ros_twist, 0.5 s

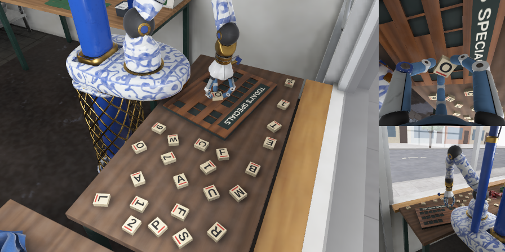R 361 38 79, -9 0 -100, 59 -80 -5, 38, tips 0 -22 145, 27 12 146, -27 12 146. Base. Camera 658 -837 777, -31 65 -69, 90 43 0

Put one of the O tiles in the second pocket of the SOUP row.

twist: {linear: {x: -0.085, y: 0.270, z: -0.013}, angular: {x: 0.02, y: 0.04, z: -1.06}}
gripper: {position: 0.023}
thumb: {thumb_x: 0.000, thumb_y: 0.000, thumb_z: 0.000}
index: {index_x: 0.000, index_y: 0.000, index_z: 0.000}
middle: {middle_x: 0.000, middle_y: 0.000, middle_z: 0.000}
cmd_vel: {linear: {x: 0.000, y: 0.000}, angular: {z: 0.000}}
